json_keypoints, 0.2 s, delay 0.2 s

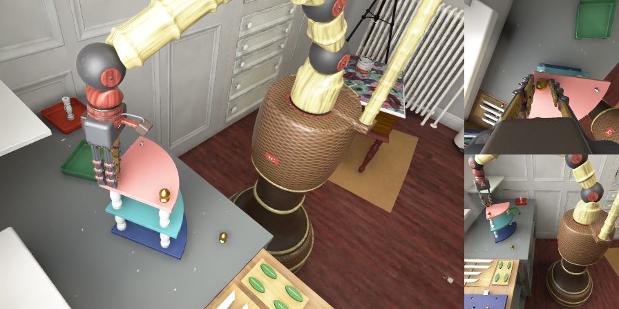R 764 -122 1031, 6 -2 -100, -83 -56 -3, 34. Base. Camera 997 371 1628, -59 -41 -70, -67 73 14
{"arm": {"points": [757.4, -119.3, 1151.0, 786.5, -106.8, 1032.1, 741.6, -137.0, 1030.3]}, "base": [0.0, 0.0, 0.000]}

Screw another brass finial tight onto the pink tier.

{"arm": {"points": [757.9, -118.7, 1151.3, 765.6, -94.2, 1030.9, 763.4, -148.4, 1032.0]}, "base": [0.1, 0.0, 0.000]}
